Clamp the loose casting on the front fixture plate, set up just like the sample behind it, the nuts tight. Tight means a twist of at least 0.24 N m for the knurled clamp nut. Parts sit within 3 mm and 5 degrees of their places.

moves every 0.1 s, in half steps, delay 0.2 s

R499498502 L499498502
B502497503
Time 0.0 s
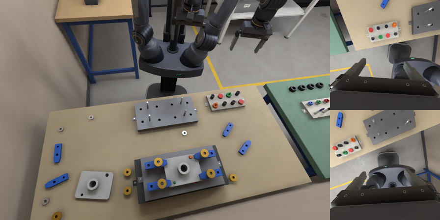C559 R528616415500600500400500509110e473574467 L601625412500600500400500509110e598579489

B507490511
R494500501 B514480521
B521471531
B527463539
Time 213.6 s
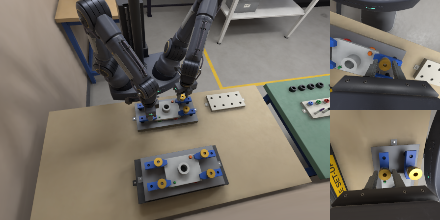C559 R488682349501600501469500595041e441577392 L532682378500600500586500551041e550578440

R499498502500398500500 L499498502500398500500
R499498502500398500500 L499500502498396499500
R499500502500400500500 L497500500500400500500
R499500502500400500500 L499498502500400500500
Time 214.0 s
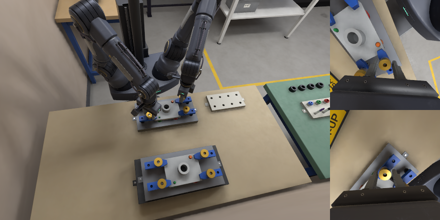C559 R488682349500600501411500546041e437578387 L533682378499600500526500597041e549578440

R499500502500400500500 L499498502500400500500
R499498502500398500500 L499500502500398500500
R499498502500400500500 L499500502500400500500
R499498502500398500500 L499498502500398500500e486496499
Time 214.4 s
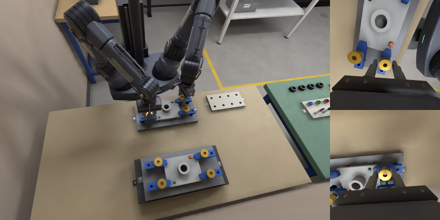C559 R488682349499600500404500472041e434579384 L532682378500600500452500588041e548578440

R499498502500400500500 L499498502500398500500
R499500502500400500500 L499498502500398500500
R499500502500400500500 L500500503500400500500
R499500502500400500500 L500500503500400500500
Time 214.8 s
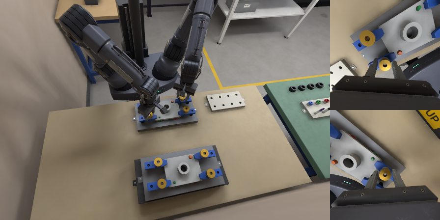C559 R488682349499600500450500413041e431580380 L532682378500600499405500530041e546577440

R499498502500400500500 L499498502500400500500
R499498502500398500500 L499498502500400500500
R499500502500400500500 L499500502500400500500
R499500502500398500500 L499500502500398500500
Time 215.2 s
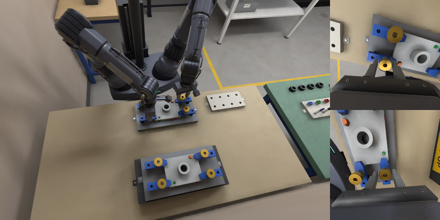C559 R488682349500600500525500403041e428582377 L533682378500600500411500455041e544576440

R499500502500398500500 L499498502500396500500
R499500502500398500500 L499498502500398500500
R499498502500400500500 L499500502500400500500
R499498502500400500500 L499500502500400500500
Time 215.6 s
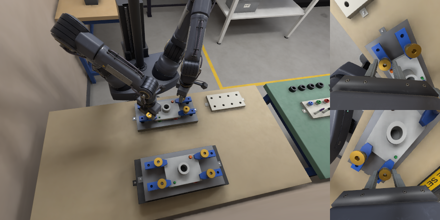C559 R488682349500600499585500447041e425584373 L533682378500600500467500406041e542576440

R499500502500406500482 L499498502500406500481
R499500502500436500500 L499498502498436499500
R500498503500472500500 L500498503498472499500
R500498503
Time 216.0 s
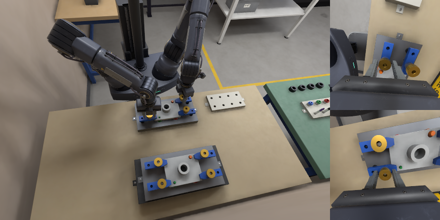C559 R488682349500600499598500520041e422586369 L532682378500600501540501408041e540575439

L500498503500498500500
hold
hold
hold
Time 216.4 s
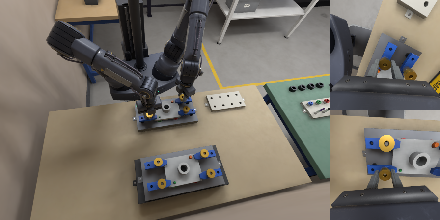C559 R488682349500600500595500532033e422587369 L532682378500600500552500414033e540575440

hold
R499500502500542500500 L500498503500542500500
R499500502500584500500 L500498503500582500500
R499500502500598500500 L500498503500596500500
R499500502500598500500 L500498503500596500500
R499500502500600500500 L502498501500598500500
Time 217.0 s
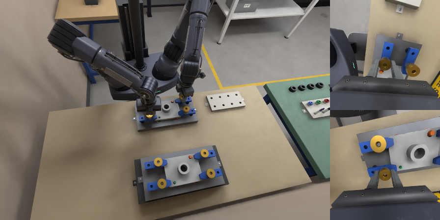C559 R488682349500600500600500501033e423586370 L532682378500600500523500403033e541576440

R499500502500602500500 L500498500500600500500
R499500502500600500500 L500498500500598500500
R499500502500598500500 L500498500500596500500
R499500502500598500500 L500498500500596500500
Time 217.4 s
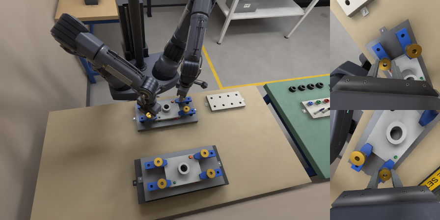C559 R488682349500600500573500432033e425584374 L532682378500600500451500413033e543576440

R499500502499600502500 L500498500500596500500
R497500503499600502500 L500498500500596500500
R497500503500602500500 L500500500500598500500
R497500503500600500500 L500500500500598500500
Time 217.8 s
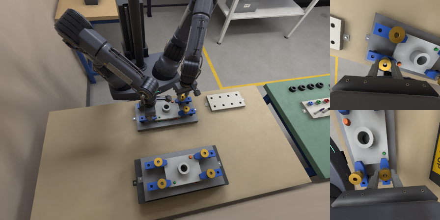C559 R488682349500600500517500401033e428582377 L532682378500600500409500458033e545577440

R497500503500600500500 L500500500500600500500
R497500503500598500500 L498500499499596502500
R497500503500602500500 L497500500499598502500e500500500
R497500503500602500500 L497500500500598500500
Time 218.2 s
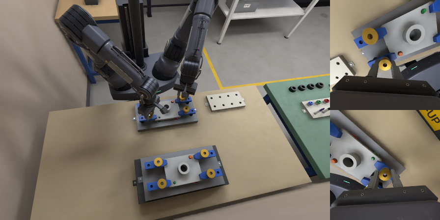C559 R488682349500600500437500422033e431580380 L533682378500600500408500539033e547577440

R497500503500598500500 L497500500500596500500
R497500503500600500500 L497500500500598500500
R499500504500594500500 L497500500499592502500
R499500504500560500500 L497500500499560502500
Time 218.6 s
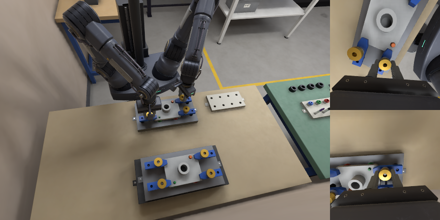C559 R488682349500600500401500487033e434579384 L533682378500600500458500591033e547577440

R499500502500520500500
R499500502
hold
R499500502500506500500 L499498502500508500500
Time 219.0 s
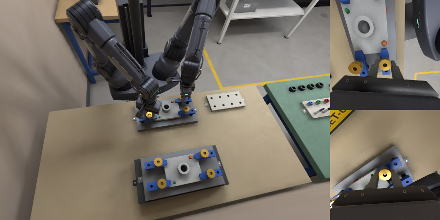C559 R488682349500600500405500531033e436578386 L533682378500600500499500600033e548578440

R499500502500534500500 L499500502500536500500
R499500502500562500500 L499500502500566500500
R499500502500574500500 L499500502500578500500
R497500500502572501500 L499498502500576500500
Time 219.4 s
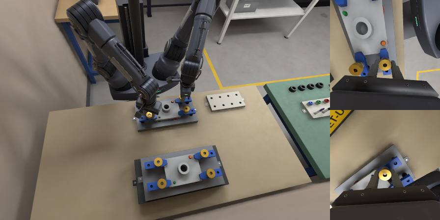C559 R488682349500600500409500541033e436578387 L533682378499600500510500599034e549578440

R497500500500546500500 L499498502500548500500
hold
hold
hold
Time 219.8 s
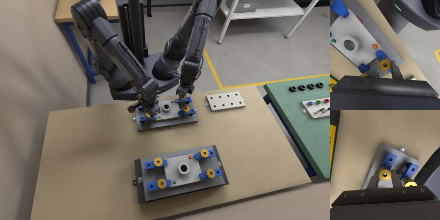C559 R488682349500600501434500575033e438578389 L533682378500600500554500584033e550578440

R499500502500502500513 L499498502500502500513
hold
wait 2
R499498502
hold
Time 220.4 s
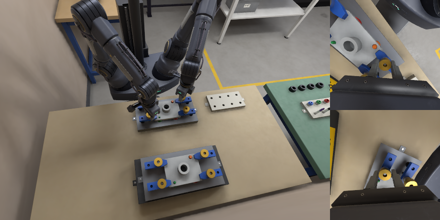C559 R488682349500600501437500578045e439578389 L533682378500600500556500583032e550578439

L499500502500478500500
L499500502498436499500
R499498502500478500500 L499498502498406499500
R499500502500436500500 L499498502500400500500
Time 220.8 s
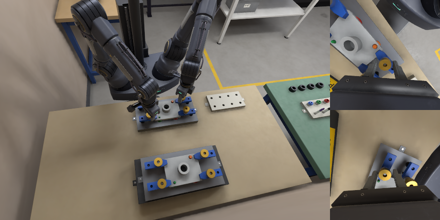C559 R488682349500600501437500578045e439578389 L533682378500600500551500586046e550578440

R499500502500408500500 L499500502500398500500
R499498502500400500500 L499500502500398500500
R499498502500398500500 L497498503500398500500
R497500503500398500500 L497498503500400500500
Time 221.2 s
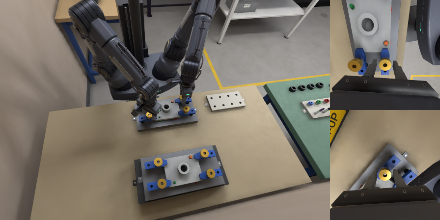C559 R488682349500600501411499546045e437578387 L533682378500600500480500598046e548578440

R499500502500398500500 L499500502500398500500
R499498502500400500500 L499500502500398500500
R499498502500398500500 L499498502500398500500
R499498502500398500500 L499498502500398500500
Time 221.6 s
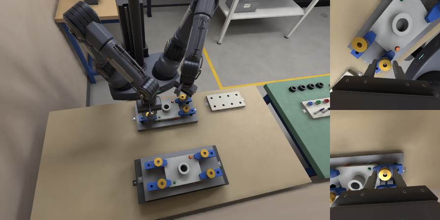C559 R488682349499600501402499479045e433579383 L533682378500600500423500564046e547577440

R499500502501396498500 L499498502500396500500
R499500502501398498500 L499500502500398500500e484496497
R499498502500398500500 L499500502500398500500
R499498502500398500500 L499498502500398500500
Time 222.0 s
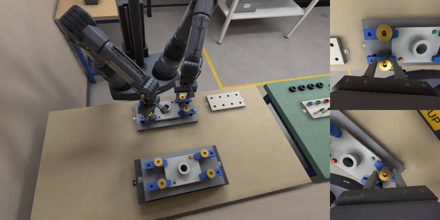C559 R488682349499600500453500412045e430581379 L533682378500600500402500481046e545577440

R499500502500398500500 L499498502500396500500
R499500502500398500500 L499498502500398500500
R499500502500398500500 L499500502500400500500
R499498502498398499500 L499500502498398499500
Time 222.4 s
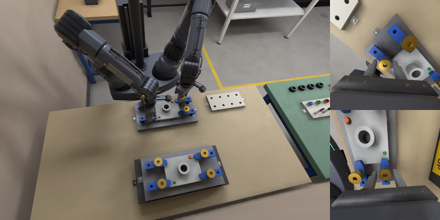C559 R488682349499600500528500404045e427583376 L532682378500600500444500417046e542576440

R499498502500398500500 L499498502498396499500
R499500502500398500500 L500498503500396500500
R500500503501398498500 L500500503500418500500
R499498502500398500500e490508487 L499500502500458500500
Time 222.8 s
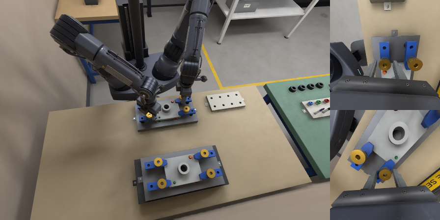C559 R488682349500600499582500443045e424584372 L532682378500600500507500400046e540576440

R499498502500416500500 L499490502500484500500
R500500503500454500500 L500474503
R500492503500484500500 L501458493500498500505
R500476503 L504446480
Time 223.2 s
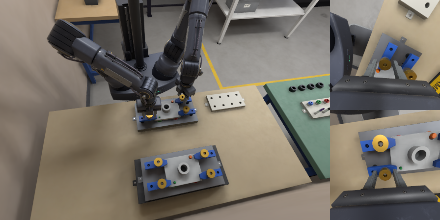C559 R488682349500600500598500521045e422586369 L532681378500600501554500416046e539575440

R496458507500500500505 L507450457
R494444523 L511470434500498500500
R490452544 L513496428500496500500
R485470568 L511512436
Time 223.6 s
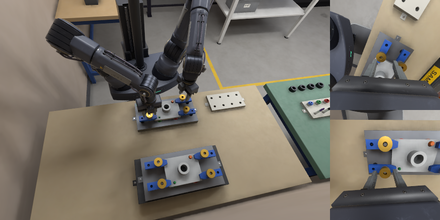C559 R488677350500600500596500528045e420585371 L534671373500600500555500416046e540575441

R485494575 L507520459
R484510567 L504520480
R489518545 L501514493
R494520523 L500506500
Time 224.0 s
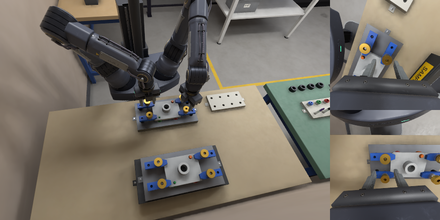C559 R485671362500600500596500528050e416581380 L536673359500600501556501417051e535577428

R500516510
hold
hold
hold
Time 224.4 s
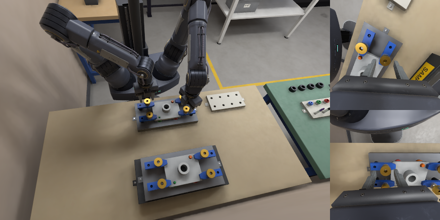C559 R484675368500600500596500528050e415581381 L536675358500600501556501417051e534577426

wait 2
R500512503 L500512503
R500524503 L500524503
R500526503 L500526503
R500520503 L500520503
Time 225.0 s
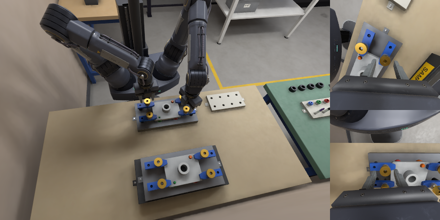C559 R484676369500600500596500528050e416581380 L536676358500600500556500417051e534577426

R500512503 L500510503
hold
hold
R499498502498500499460 L499498502500498500460
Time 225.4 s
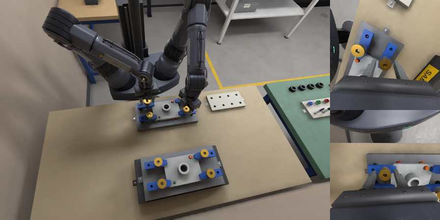C559 R484680369500600500596500528050e418582378 L536680358500600500556500417051e534578423

R499498502498500499460 L499498502500498500460
R499498502500500500460 L500500503500500500460
hold
L499498502498500499462
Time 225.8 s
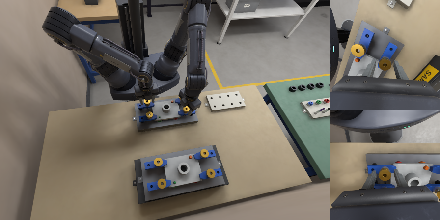C559 R484680369500600499596500528050e418582378 L536680358500600500557500418051e534578423

R499500502500500500462 L499498502
L499498502500500500500
hold
hold
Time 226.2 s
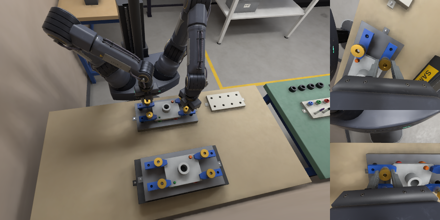C559 R484680369500600500596500528032e418582378 L536681358500600500557500418033e534578423

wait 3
R499500502500546500500 L499498502500546500500
R499500502500590500500 L499498502500592500500
R499500502500608500500 L499498502500610500500
R499500502500606500500 L499498502500608500500
R499500502500608500500 L499498502500612500500
